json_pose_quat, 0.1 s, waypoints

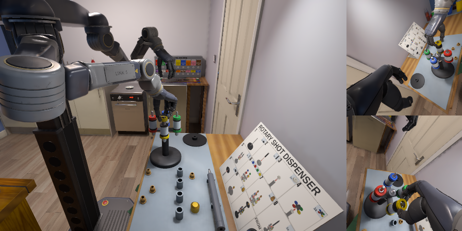R 422 -88 263, 0 0 -100, 61 79 0, 24, tips 15 26 124, 24 65 125, 7 66 126, -10 43 56, -22 42 51. L 411 202 373, 0 0 -100, -83 56 0, 44, tips 15 -17 124, 24 -76 125, 6 -76 125, -10 -40 66, -22 -39 59. Base. Camera 485 -734 565, -3 91 -42, 100 4 0
{"right": {"position": [0.422, -0.088, 0.263], "rotation": [0.002, -0.322, -0.947, 0.001], "gripper": 0.024, "thumb": [0.015, 0.026, 0.124], "index": [0.024, 0.065, 0.125], "middle": [0.007, 0.066, 0.126], "ring": [-0.010, 0.043, 0.056], "little": [-0.022, 0.042, 0.051]}, "left": {"position": [0.411, 0.202, 0.373], "rotation": [0.002, -0.466, 0.885, -0.002], "gripper": 0.044, "thumb": [0.015, -0.017, 0.124], "index": [0.024, -0.076, 0.125], "middle": [0.006, -0.076, 0.125], "ring": [-0.010, -0.040, 0.066], "little": [-0.022, -0.039, 0.059]}, "base": [0.000, 0.000, 0.000]}

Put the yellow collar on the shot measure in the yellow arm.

{"right": {"position": [0.421, -0.087, 0.257], "rotation": [0.000, -0.315, -0.949, 0.002], "gripper": 0.009, "thumb": [0.015, 0.046, 0.118], "index": [0.023, 0.056, 0.122], "middle": [0.006, 0.055, 0.121], "ring": [-0.010, 0.043, 0.055]}, "left": {"rotation": [-0.001, -0.463, 0.887, -0.003], "little": [-0.021, -0.039, 0.058]}}
